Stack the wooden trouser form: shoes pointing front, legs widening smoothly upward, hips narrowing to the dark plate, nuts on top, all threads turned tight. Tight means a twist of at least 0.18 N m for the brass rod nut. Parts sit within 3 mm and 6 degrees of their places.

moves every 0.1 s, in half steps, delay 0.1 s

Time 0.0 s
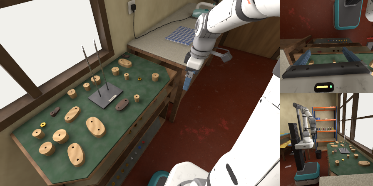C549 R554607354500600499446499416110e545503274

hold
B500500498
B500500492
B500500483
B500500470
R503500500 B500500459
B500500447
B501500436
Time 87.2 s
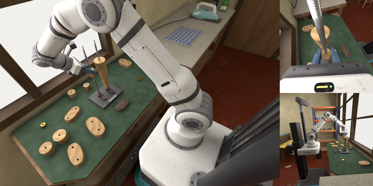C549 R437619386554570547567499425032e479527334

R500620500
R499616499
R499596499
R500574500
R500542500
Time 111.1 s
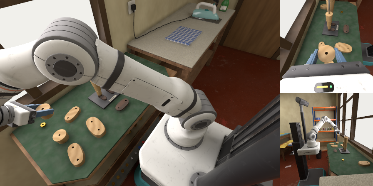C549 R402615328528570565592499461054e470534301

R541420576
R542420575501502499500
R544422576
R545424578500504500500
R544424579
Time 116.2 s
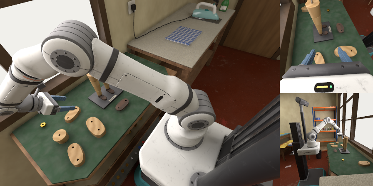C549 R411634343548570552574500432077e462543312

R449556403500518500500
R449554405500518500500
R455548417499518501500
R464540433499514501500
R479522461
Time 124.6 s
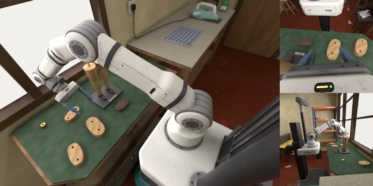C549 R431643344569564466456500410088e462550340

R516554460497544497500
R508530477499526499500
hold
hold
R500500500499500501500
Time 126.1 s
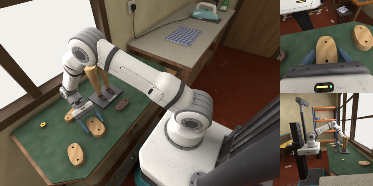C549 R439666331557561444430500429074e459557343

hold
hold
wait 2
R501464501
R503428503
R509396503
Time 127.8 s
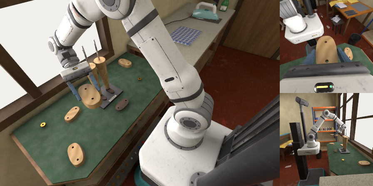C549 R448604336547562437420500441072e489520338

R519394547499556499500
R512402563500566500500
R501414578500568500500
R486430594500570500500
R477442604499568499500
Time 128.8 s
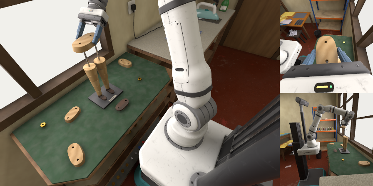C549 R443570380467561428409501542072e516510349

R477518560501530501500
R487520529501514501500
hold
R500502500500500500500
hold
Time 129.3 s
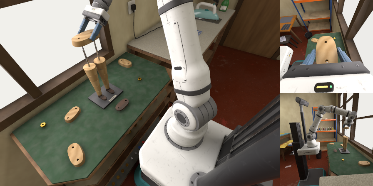C549 R439572390454561436419500558072e516513354

hold
R500510500
R501520499500502500500
R500530500
R500534500
R500552500
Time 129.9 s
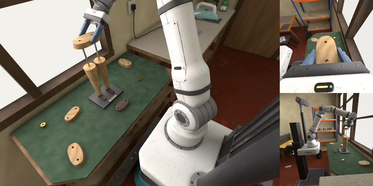C549 R439576390454561436419500559072e516513354

R500572500
R500592500
R500598500
R500586500
R500566500
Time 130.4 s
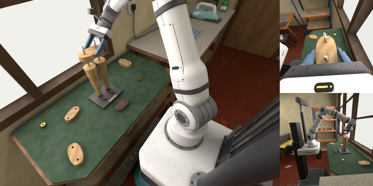C549 R439594390454561436419500559072e513517359

R500538500
R500520500500500500517
hold
hold
hold
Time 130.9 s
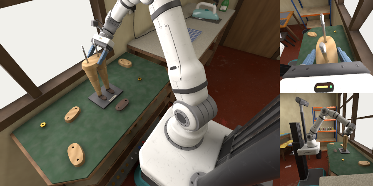C549 R439604390454561436419501559072e510520362

hold
hold
hold
hold
hold
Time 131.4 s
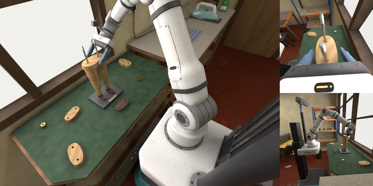C549 R439604390454561436419501559089e510520362

hold
R521490528
R543480557500498500494
R556476580501498499500
R557482583504494498500
R548506586511480494500
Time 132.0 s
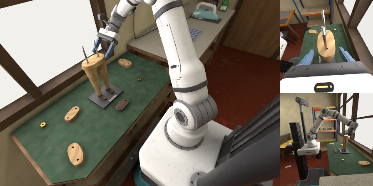C549 R447601402455562436418501558083e513521366

R544532591518464490500
R533560591525450488500
R523572587531442488500
R520578584534438490500
R518580586537438493500
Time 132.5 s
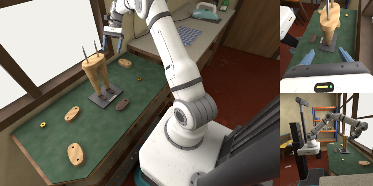C549 R456611424484576437403500525083e508536381

R520580587538438497500
R520578587537438502500
R518578586537438504500
R517578587536438509500
R516578589534436513500
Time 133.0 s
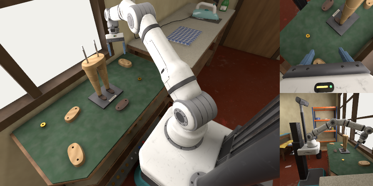C549 R461631445510592462404500473083e500553389

R516578589534436516500
R516578589533438520500
R516574586529440522500
R512564575523446522500
R509552561519456518500
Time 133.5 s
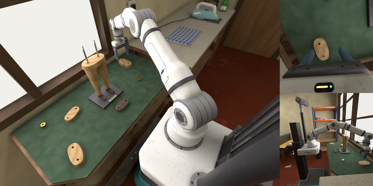C549 R466650467507599492431499428083e501559393

R504528534512474511500
R502512513
hold
hold
hold
hold
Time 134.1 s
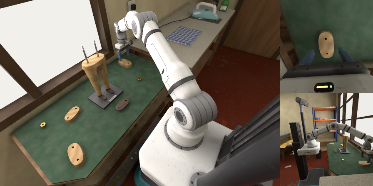C549 R466655473501600499443500418083e504562395

R500526500
R500550500
R501564499
R500554500501500501475
R501534499
R500516500
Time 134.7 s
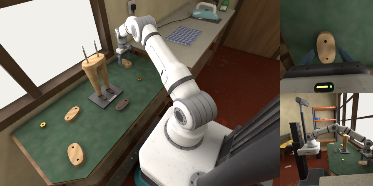C549 R466665473501600499443500418083e503567397

hold
R500500500
hold
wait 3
R499466499500498500500
R496434493500496500500
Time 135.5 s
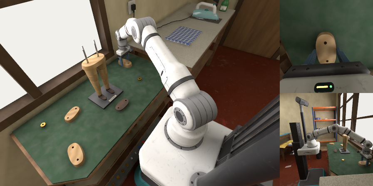C549 R466668473501600500443500418066e503568397

R488404478500488500500
R482402461500480500500
R474402448500470500500
R470404442499466499500
R468406437499464499500
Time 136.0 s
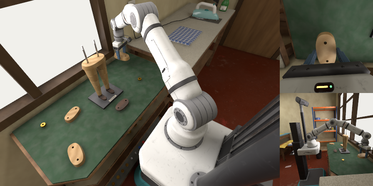C549 R462645465500600500457500410066e503553390

R470406439499466501500
R470406439499466501500
R470404439500464500500
R468406437499464499500
R468406437499464499500
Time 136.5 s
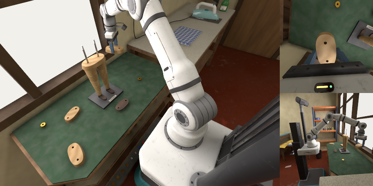C549 R454622450500600500486500401066e503535377

R468406437500466500500
R467406439500464500500
R468406437500464500500
R470406439500464500500
R471408434500464500500
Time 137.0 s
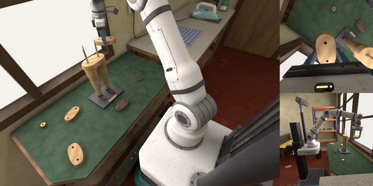C549 R446598434501600500517500401066e503524364

R471410432499464501500
R474414426497460500500
R478420421499456499500
R484430411500454500500
R490444403500452500500
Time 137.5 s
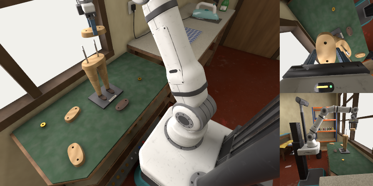C549 R440577416501600500550499413066e505516352

R497462395500450500500
R502482398500450500500
R504504419500460500500
R504518446499474499500
R502518474499488499500
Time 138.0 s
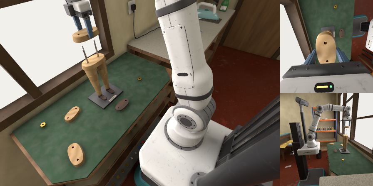C549 R439571393501600501579500439066e512508337

hold
R501500499
hold
hold
hold
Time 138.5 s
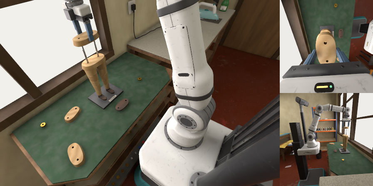C549 R439573391501600500581499442066e513507335

R501508501
R501516501
R500524500
R500528500500498500500
R500540500
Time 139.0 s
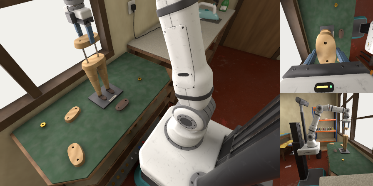C549 R439577391501600500581499441066e513507336

R500554500
R500572500
R500580500
R500574500
R500556500
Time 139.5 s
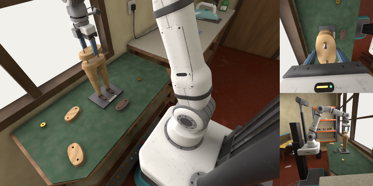C549 R439593391501600500582499442066e511508337

R500532500
R500516500500500500517
R500506500
hold
hold
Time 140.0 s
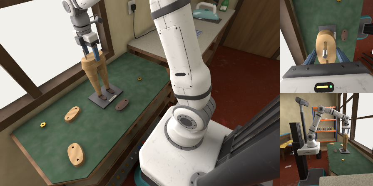C549 R439599391501600500582499442071e509509338

hold
hold
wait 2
R500462500
R500424500500500500495
R501398499
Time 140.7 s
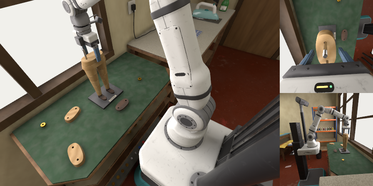C549 R439598391501600500582499442083e509509338

R501404493500498500500
R492438468500488500500
R484482438501474499500
R479530417504466498500
R477560413504464498500
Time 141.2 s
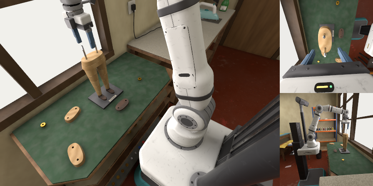C549 R438580385501600500586499449078e513506333

R480574413503464500500
R482576411501464499500
R483576410500466500500
R483578410500466500500
R486578410500466500500
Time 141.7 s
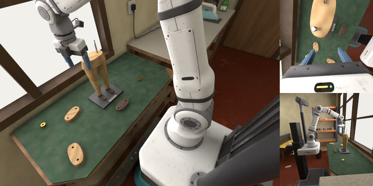C549 R433597363502600503598499478078e512506326

R486578410499466501500
R486578410497466500500
R487578411497468500500
R489578410497468500500
R489576410497468500500
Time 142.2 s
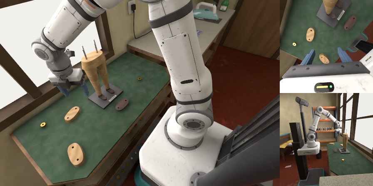C549 R429617341501600503600499507078e505508321

R487576408497466500500
R486578410497466500500
R486578410499466501500
R487578411499468501500
R489576410497468500500
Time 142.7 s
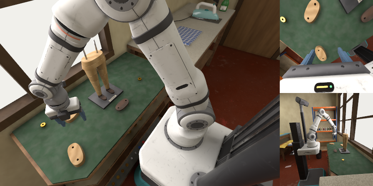C549 R426636318500600502594499535078e493513314

R489576413499468499500
R490566422499472499500
R491554437497476500500
R493530463
R498512487499494501500
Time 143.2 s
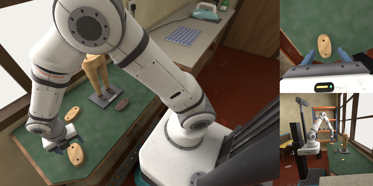C549 R423654298501600501582499558078e481522304

R501500499500500500500
hold
R500498500
R499512501
R500536500
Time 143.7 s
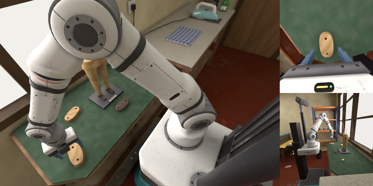C549 R423655296501600500580499560078e480523303

R500556500
R500560500
R501544501500500500476
R501524501
R500508500
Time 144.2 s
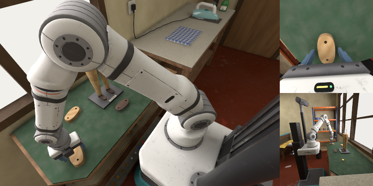C549 R423667297501600500580499560078e473530303

hold
hold
R500500500
hold
R500500500500500500493
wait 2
R500466503500502500500
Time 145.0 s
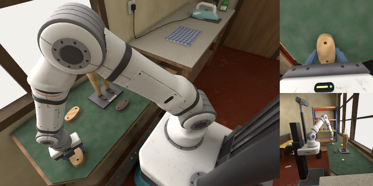C549 R423668297501600500580499560060e472530303

R503432508500504500500
R509406528499514501500
R517404549500524500500
R521406566500534500500
R525410573501538499500
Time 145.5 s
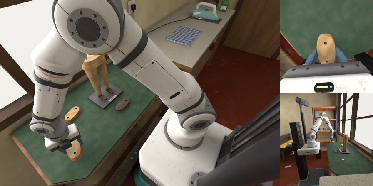C549 R425652302500600500585500552060e483521306

R528412575500540500500
R527412577500540500500
R527410577500540500500
R524410577501540499500
R524410577501540499500
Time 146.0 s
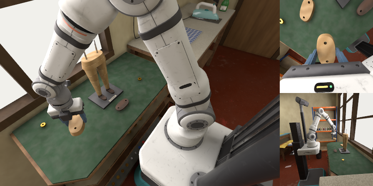C549 R431630320500600499598500521060e501509315

R524412577501540499500
R527412577500538500500
R525412576500538500500
R525412576501540499500
R524412577501540499500
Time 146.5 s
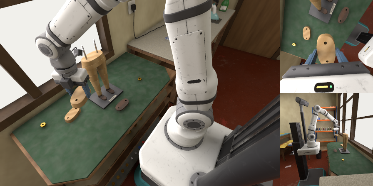C549 R437608339500600499599500487060e516503319

R525412578501538499500
R524414580500536500500
R518416583500534500500
R511420587500532500500
R505428595501528499500
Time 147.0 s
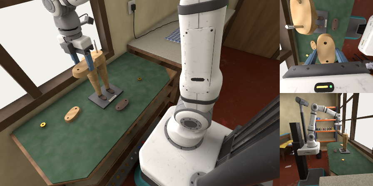C549 R443586359500600499589500455060e524502321

R498438599501520499500
R486452602500512500500
R478468600
R479494581
R483514556
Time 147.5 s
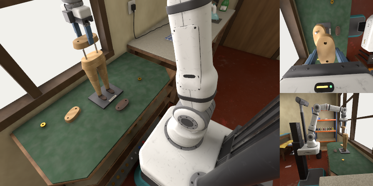C549 R442571384500600499581499442060e517505331

R491516527
hold
hold
R501498499
hold
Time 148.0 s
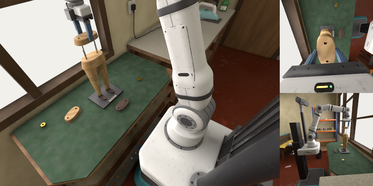C549 R439574391500600499581499442060e513507335

R500504500
R500514500
R501526499
R501532499
R500542500
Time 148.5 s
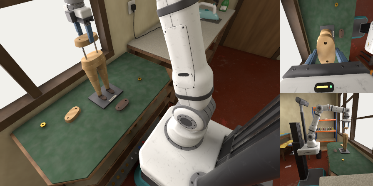C549 R439576391500600499581499442060e513507336

R500560500
R500570500
R500566500
R500548500
R500528500
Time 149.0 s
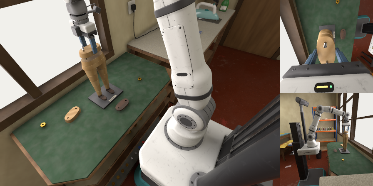C549 R439590391500600499581499442060e511508337

R500510500500500500517
hold
hold
hold
R501500499
